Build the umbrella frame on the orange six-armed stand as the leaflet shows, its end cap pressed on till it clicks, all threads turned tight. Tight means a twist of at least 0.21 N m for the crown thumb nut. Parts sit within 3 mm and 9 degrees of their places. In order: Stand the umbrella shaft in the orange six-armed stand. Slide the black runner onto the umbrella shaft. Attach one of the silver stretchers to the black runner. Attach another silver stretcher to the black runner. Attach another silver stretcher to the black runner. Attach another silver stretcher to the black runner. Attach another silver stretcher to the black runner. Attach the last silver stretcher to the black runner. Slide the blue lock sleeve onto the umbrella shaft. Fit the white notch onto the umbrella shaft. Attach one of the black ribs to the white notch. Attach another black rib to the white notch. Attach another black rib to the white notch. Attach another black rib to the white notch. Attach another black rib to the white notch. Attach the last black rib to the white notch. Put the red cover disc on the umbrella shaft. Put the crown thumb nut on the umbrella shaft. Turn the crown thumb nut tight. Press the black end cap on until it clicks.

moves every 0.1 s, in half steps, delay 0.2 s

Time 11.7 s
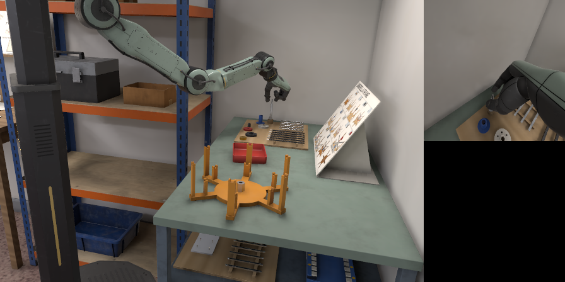C519 R574586664487587548596500527013t519534649i521578650m508552590r486548580e481552579

R500522500
hold
hold
hold
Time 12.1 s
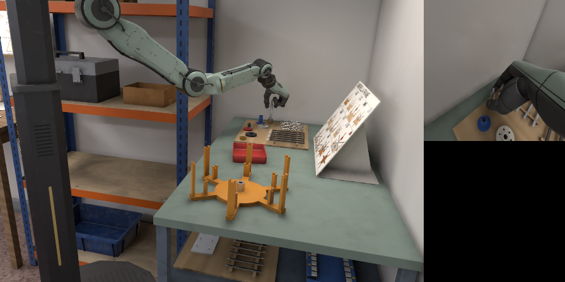C519 R574591664487587548597500525013t519534649i521578650m508552590r486548580e481553579

Rt500507500i500496500
Rt500508500i500494500
Rt500508500i500494500
Rt500507500i501494500
Rt500506500i501494500
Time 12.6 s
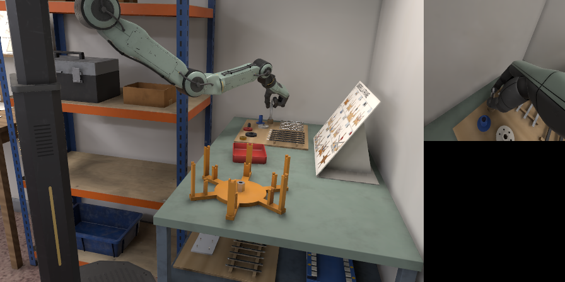C519 R574591664487587548597500525003t519541649i521573651m508552590r486548580e481553579

Rt500506499i501494500
Rt500505498i500495498m500500499r500500499
Rt501510496i501490496m500500497r500501497
Rt502516494i503485494m500499496r500500496
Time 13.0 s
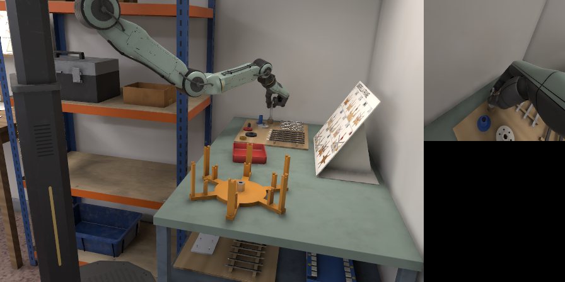C519 R574591664488587548597500525000t519544649i521569651m508552590r486548580e481553579

Rt502516494i503485494m500500496r500500496
Rm500500496r500500497
Ri502485494m500500496r500500497
Rm500500496r500500497
